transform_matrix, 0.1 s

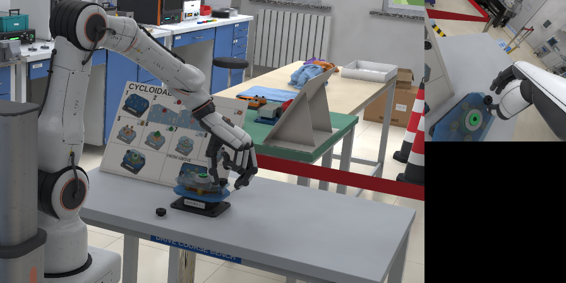R 536 -229 948, -1 1 -100, 25 -97 -1, 40, tips 18 32 178, 33 93 178, 9 93 178, -14 58 94, -30 56 85. Base. Camera -1169 -852 1565, 89 36 -27, 39 -92 7
matrix: 0.969 0.249 -0.009 0.536 0.249 -0.969 0.006 -0.229 -0.007 -0.008 -1.000 0.948; gripper: 0.040; thumb: 0.018 0.032 0.178; index: 0.033 0.093 0.178; middle: 0.009 0.093 0.178; ring: -0.014 0.058 0.094; little: -0.030 0.056 0.085
base: 0.000 0.000 0.000

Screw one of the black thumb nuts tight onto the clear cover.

matrix: 0.969 0.246 -0.007 0.544 0.246 -0.969 0.005 -0.223 -0.006 -0.007 -1.000 0.947; gripper: 0.035; thumb: 0.026 0.038 0.177; middle: 0.009 0.092 0.177; ring: -0.014 0.058 0.093; little: -0.030 0.056 0.084
